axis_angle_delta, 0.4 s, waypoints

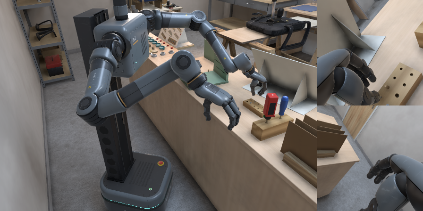R 559 -423 337, 12 -3 -99, 96 -27 13, 67, tips 17 5 124, 27 88 125, 6 88 124, -16 89 121. L 719 197 103, -1 0 -100, -94 -35 0, 18, tips 17 -30 124, 25 -64 125, 6 -64 125, -13 -40 67. Base. Camera 583 -1092 814, -28 80 -54, 95 29 -6

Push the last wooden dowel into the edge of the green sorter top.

right position: 0.0 0.0 0.0
left position: 1.6 -0.9 -0.4; rotation: 0.02 -0.24 -0.97 2.1; gripper: 1.8; thumb: 0.0 0.0 0.0; index: 0.0 0.0 0.0; middle: 0.0 0.0 0.0; ring: 0.0 0.0 0.0
base: 0.0 0.0 0.0
